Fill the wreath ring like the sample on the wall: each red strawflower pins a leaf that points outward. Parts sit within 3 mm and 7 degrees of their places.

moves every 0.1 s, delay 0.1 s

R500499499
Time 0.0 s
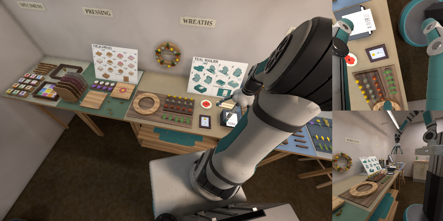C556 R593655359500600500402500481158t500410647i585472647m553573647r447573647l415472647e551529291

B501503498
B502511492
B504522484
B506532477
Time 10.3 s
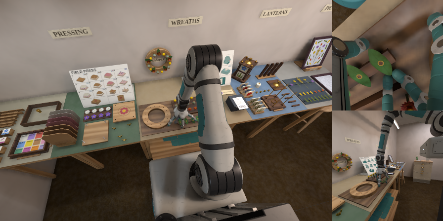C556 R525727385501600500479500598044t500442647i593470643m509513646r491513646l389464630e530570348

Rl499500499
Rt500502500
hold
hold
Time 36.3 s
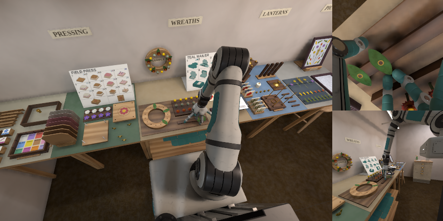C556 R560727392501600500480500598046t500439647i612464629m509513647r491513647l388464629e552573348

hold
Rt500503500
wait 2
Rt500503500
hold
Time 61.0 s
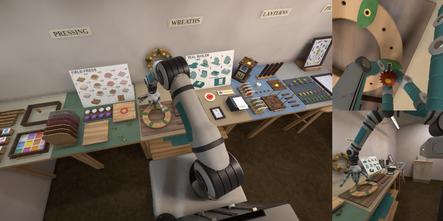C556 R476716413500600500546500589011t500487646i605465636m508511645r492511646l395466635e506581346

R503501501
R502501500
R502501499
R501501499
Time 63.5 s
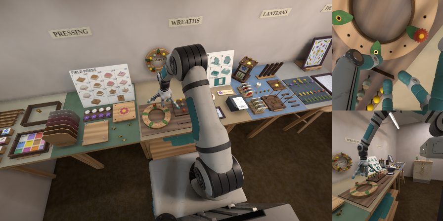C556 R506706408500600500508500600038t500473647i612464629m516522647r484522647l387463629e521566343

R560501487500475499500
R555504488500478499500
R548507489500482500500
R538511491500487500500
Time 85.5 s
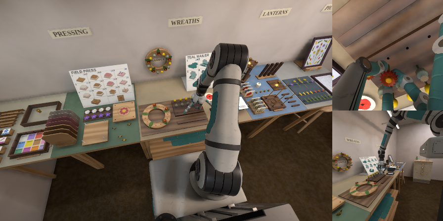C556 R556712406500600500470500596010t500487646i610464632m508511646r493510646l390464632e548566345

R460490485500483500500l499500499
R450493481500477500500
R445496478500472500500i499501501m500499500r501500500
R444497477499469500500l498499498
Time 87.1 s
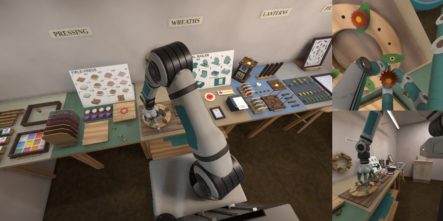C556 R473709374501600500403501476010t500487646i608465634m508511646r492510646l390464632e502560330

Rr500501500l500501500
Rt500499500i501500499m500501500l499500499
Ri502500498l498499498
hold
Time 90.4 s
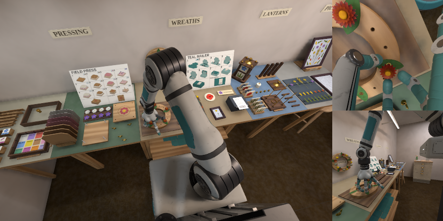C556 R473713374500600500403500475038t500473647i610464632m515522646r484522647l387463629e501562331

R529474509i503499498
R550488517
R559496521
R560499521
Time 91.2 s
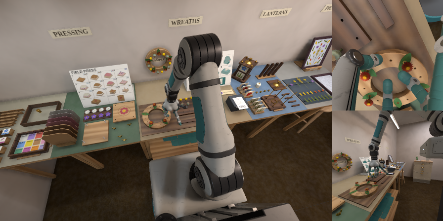C556 R517706390499600500403499475038t500473647i612463630m515522646r484522647l387463629e528556337

R560500521
R559501521
R559502521
R558503520
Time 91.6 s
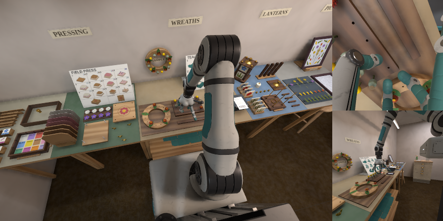C556 R540706399499600500403499475038t500473647i612463630m515522646r484522647l387463629e542560341

R554505519
R548507516
R537509512
R526509508
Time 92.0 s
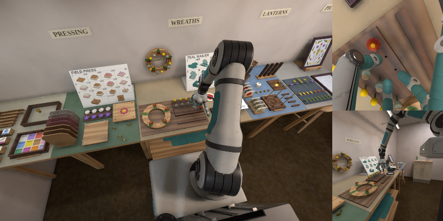C556 R564710407499600500403499475038t500473647i612463630m515522646r484522647l387463629e553567345

R515509505
R506507502
R502504500
hold
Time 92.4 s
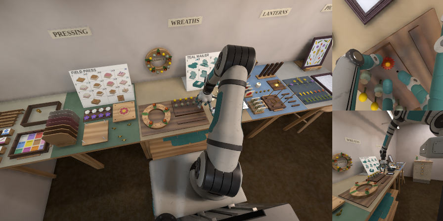C556 R568713409500600500403500475038t500473647i612463630m515522646r484522647l387463629e555571347

hold
hold
hold
R500508499
R500517500
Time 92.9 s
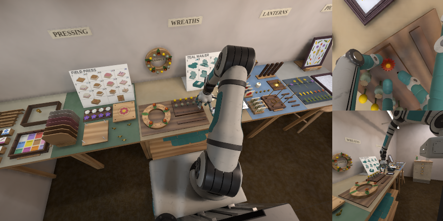C556 R568714409500600500403500475038t500473647i612463630m515522646r484522647l387463629e555572347

R500518500
R500514500
R500510500
R500506500
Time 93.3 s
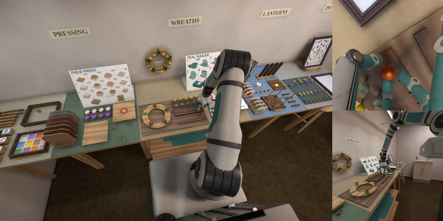C556 R568722409500600500403500475038t500473647i612463630m515522646r484522647l387463629e556577350

R500503499
hold
hold
hold
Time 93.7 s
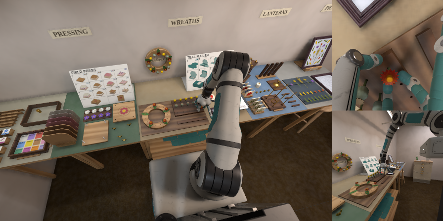C556 R568723409500600500403500475038t500473647i612463630m515522646r484522647l387463629e556578350

Rt500504500m499498500r502497500
Rt500507500m497495500r504494500
Rt500510500m495492500r506492500
Rt500505500m494491500r503495500
Rt500505500m497496500r504495500
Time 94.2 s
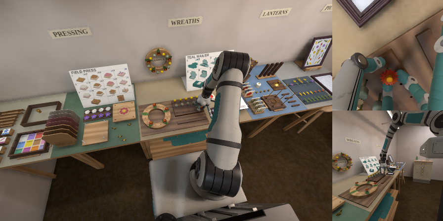C556 R568723409500600500403500475020t500482647i612463630m510514647r489515647l387463629e556578350

Rt500504500m497496500
Rt500503499i500501500m499499499r502497499l502501502
Rt500501500i501500499m499499500r501498499l500500499
R500497499t500501500m499499500l500500499
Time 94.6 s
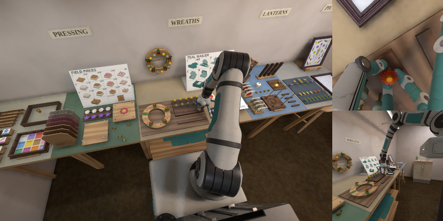C556 R568723409500600500403500475014t500485646i610464632m509512646r491512647l389464630e556578350

R500493499i503499497
R500488499
R500484499l499500500
R500481499
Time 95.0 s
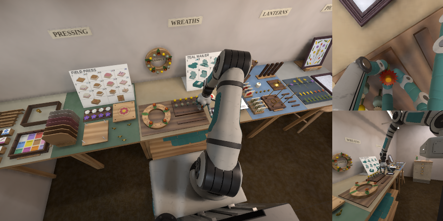C556 R568717409500600500403500475013t500486647i611464631m508512647r491512646l387463628e556574349

R500479499
R493477499500498500500
R480479497500494500500
R464483494500489500500
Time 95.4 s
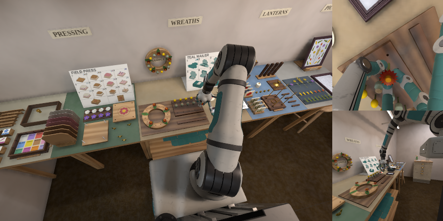C556 R564709409500600500404500471013t500486647i611464631m508512647r491512646l387463629e552567345

R450487493500484500500
R440492492500480500500
R436495491500477500500
R436496490500474500500
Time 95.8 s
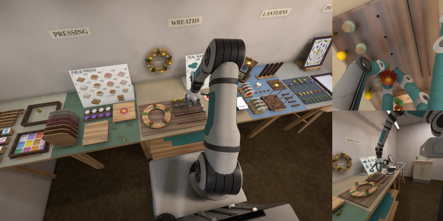C556 R539706406501600500417501444013t500486647i611464631m508512647r491512646l387463629e539562343

R436497490500472501500
R436499490500471501500
R436499491500471501500
R435499491500471501500
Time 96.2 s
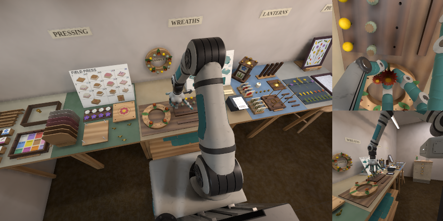C556 R510705402500600500449501414013t500486647i611464631m508512647r491512646l387463629e524561341

R436500491500471500500
R436501491500473500500
R436501491500474501500
R441502491499477501500
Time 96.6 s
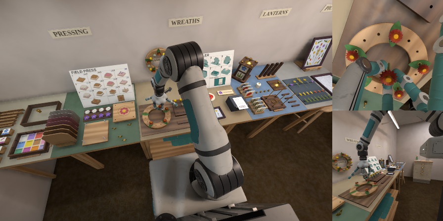C556 R481706398501600501490501401013t500486647i611464631m508512647r491512646l387463629e509565338

R447503492500481501500
R457505493500486501500
R469506495500491501500
R481506497500495501500
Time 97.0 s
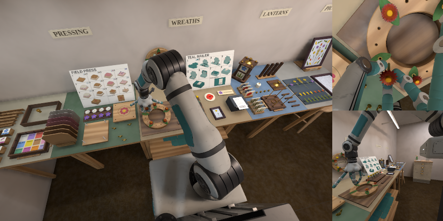C556 R460709395500600500514500401013t500486647i611464631m508512647r491512646l387463629e499570336

R491505498
R498503499
hold
hold
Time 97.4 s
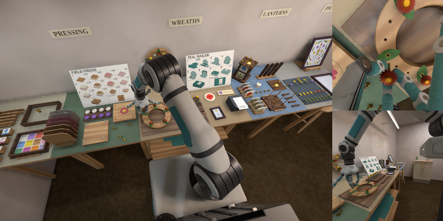C556 R458710395500600500514500401013t500486647i611464631m508512647r491512646l387463629e497573337

hold
hold
R501499499500499500500
R502498500
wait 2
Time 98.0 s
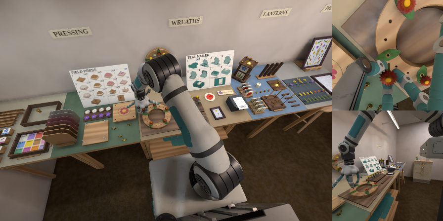C556 R459710395500600500515500401013t500486647i611464631m508512647r491512646l387463629e497572337

R501499499
hold
R501500499
R502505503
R502511506
R502512504
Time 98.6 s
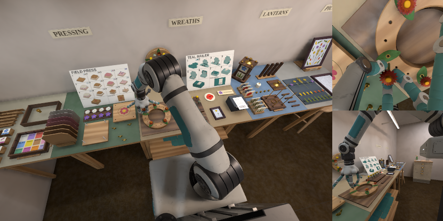C556 R459712396500600500515500401013t500486647i611464631m508512647r491512646l387463629e497575338

R501510500
R500506497
R500503496
R500502497
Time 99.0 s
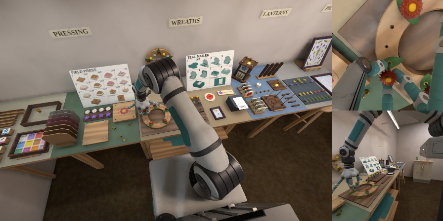C556 R459716396500600500515500401013t500486647i611464631m508512647r491512646l387463629e496577339

hold
R501501499
hold
R501500499
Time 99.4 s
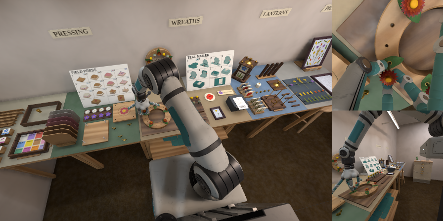C556 R458717396500600500515500401013t500486647i611464631m508512647r491512646l387463629e496578339

hold
hold
hold
R502502500t500496500m502503500r498503500
R503505500t500493500m504506500r496505500
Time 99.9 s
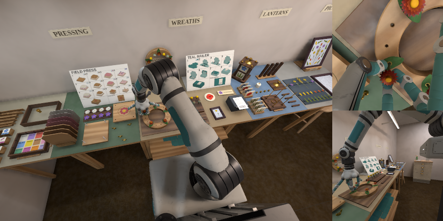C556 R458717396500600500515500401013t500486647i611464631m508512647r491512646l387463629e496579339

R502506499t500490500m506508500r494508500
R501505499t500490500m506508500r494508500
R501503499
Rt500497500
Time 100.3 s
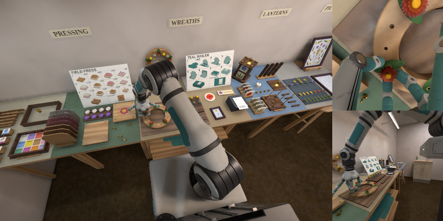C556 R459721396500600500515500401035t500474647i611464631m515520646r485520646l387463629e496580340

hold
hold
R501490499
R502480500
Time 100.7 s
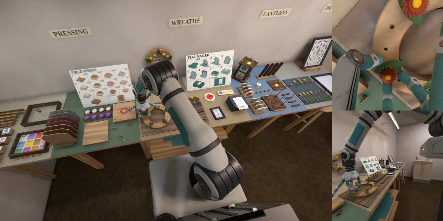C556 R459719396500600500515500401038t500473647i611464631m516521646r484522646l387463629e496579340

R507471501500502500500
R515467502500505500500
R534475508500512500500
R553488513500519500500
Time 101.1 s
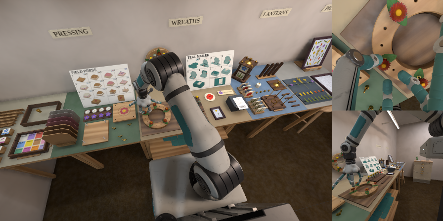C556 R470707399500600500501500400038t500473647i611464631m516522646r484522646l387463629e502570338

R562496515500524500500
R562498516500526500500
R562499515500527500500
R561499514500527500500
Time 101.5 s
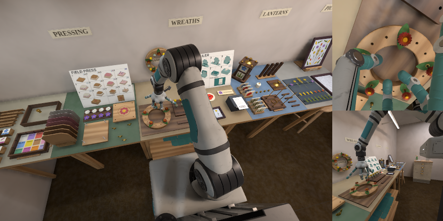C556 R493706405499600500467500406038t500473647i611464631m516522646r484522646l387463629e516566342

R557500513500524499500
R551502513500519499500
R540506510500513500500
R528508506500509500500
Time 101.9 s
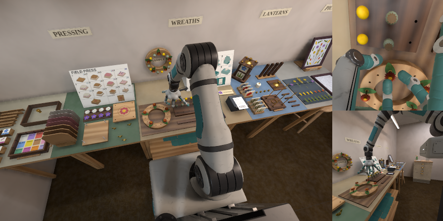C556 R515708411499600500440499420038t500473647i611464631m516521646r484522646l387463629e527568346

R516509502
R507507501501502499500
R503504500
hold
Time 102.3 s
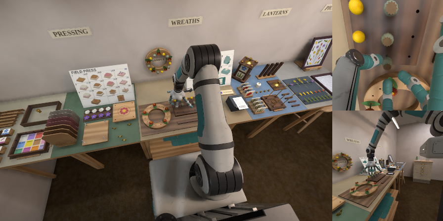C556 R520711412500600500436500423038t500473647i611464631m516521646r484522646l387463629e529570347

hold
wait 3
R500499499
hold
hold
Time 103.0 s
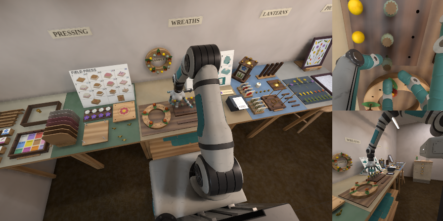C556 R519711412500600500436500423038t500473647i611464631m516521646r484522646l387463629e529570347

hold
R500510500t500501500i502499498
R500520500t500503499i500500499m499499500r501499500l502501502
R500522501t500502500i501499498r501500500l500499500
R500518501t500502500l501500500
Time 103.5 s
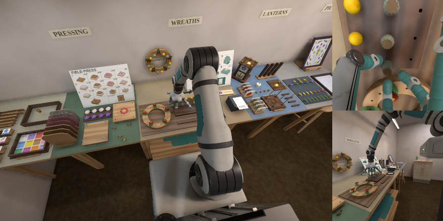C556 R519717412500600500436500423036t500475646i611464631m515521646r484521646l388464630e528575350

R500512500t500502499i501499499m499499499r501499499l502500502
R500507499t500501500i504499496m500499500r499500500l499500499
R501503499t500499500i504499496r501499500
Rl499500499
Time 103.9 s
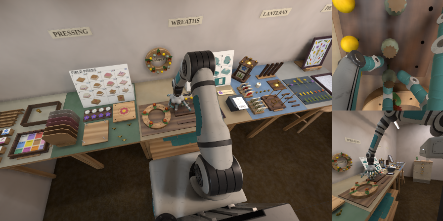C556 R519723412500600500436500423034t500477646i609464632m515520646r485521646l388463630e528578351

hold
Rl498499498
Rt500501500m499499500
Rt500505500m497496500r502497500
Rt500508500m495494500r504494500l499500499
Rt500510500m494492500r506491500
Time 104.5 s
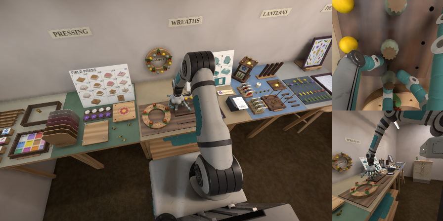C556 R519723412500600500436500423027t500479646i609465633m513517647r487518646l388463629e528578351

Rt500511500m493491500r506491500
Rt500505500m497496500r503496500
Rt500504500m497496500r503496500
Rt500502499m498498499r501498499
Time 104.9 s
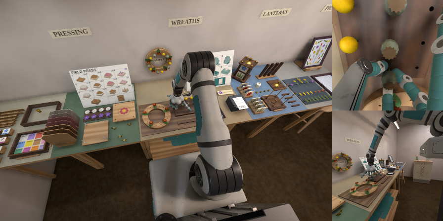C556 R519723412500600500436500423010t500488647i609465633m508510647r492511647l389464631e528578351

Ri502499498r501498499l501500500
Rt500501500i504499496r502498500l498499498
Rt500501500i503499497m498498499r502499500l499500499
Ri502500498r502499499l498500499
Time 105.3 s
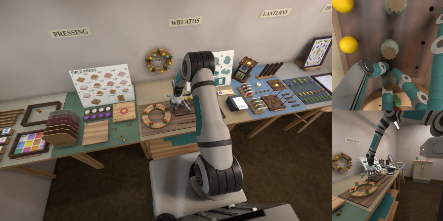C556 R519723412500600500436500423006t500490646i609465633m507509647r493509647l390464632e528578351

Rt500502499i501500499m498498499r502499499
R500496499m498498499l501500500
R500491499i502499498l501500501
R501486499i502499498l504501503
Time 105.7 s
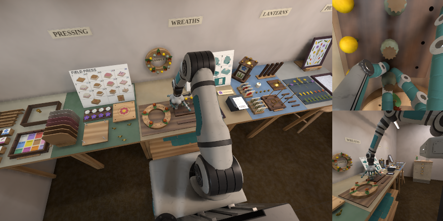C556 R519722412500600500436500423005t500491646i607465635m507508647r493509647l391465632e528577351

R501482499
R501479499499500501500l502501502
R498479499l501500501
R485485499499502501500
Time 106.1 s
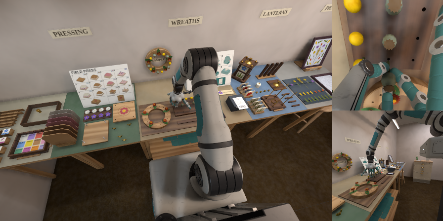C556 R518713413499600500436499423005t500491646i606465635m507508647r493509647l393465634e528571348

R470493497498504501500l499500499
R459497497498506502500l499500499
R456499497498508502500
R464501497498507502500l501500501
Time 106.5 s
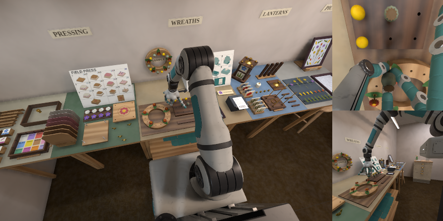C556 R502711412497600497429496429005t500491646i606465635m507508647r493509647l393465634e521572347

R474501497498504502500
R485501499499502502500
R493501499l498499499
hold
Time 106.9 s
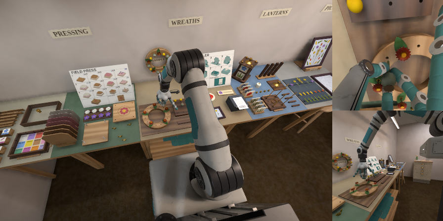C556 R494712411495600495427493432005t500491646i606465635m507508647r493509647l394465635e517575347

R501500499
hold
hold
hold
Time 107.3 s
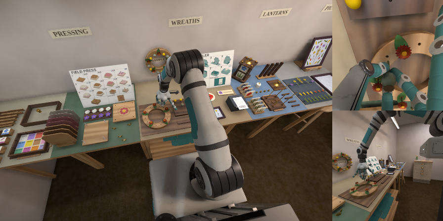C556 R493712411495600495427493432005t500491646i606465635m507508647r493509647l393465634e517575347

hold
R501503500
R501507500
R501508500
R500507500
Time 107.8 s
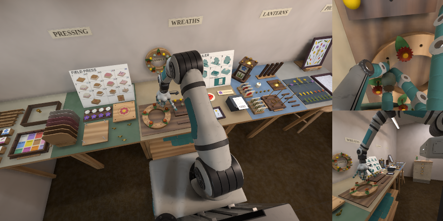C556 R493715411495600495427493432005t500491646i606465635m507508647r493509647l393465634e517577348

R501506499
R501504499
R501501499
R501500499
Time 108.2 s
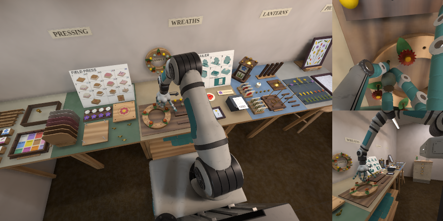C556 R493717411495600495427493432005t500491646i606465635m507508647r493509647l393465634e516578349

hold
hold
R502502499
R502506499
R502507499
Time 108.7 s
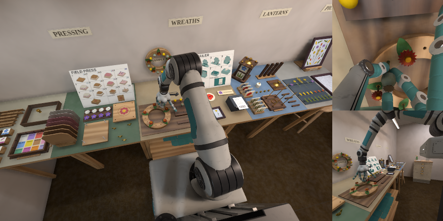C556 R493719411495600495427493432005t500491646i606465635m507508647r493509647l393465634e516580349

R501505499
R501502499
R501500499
hold
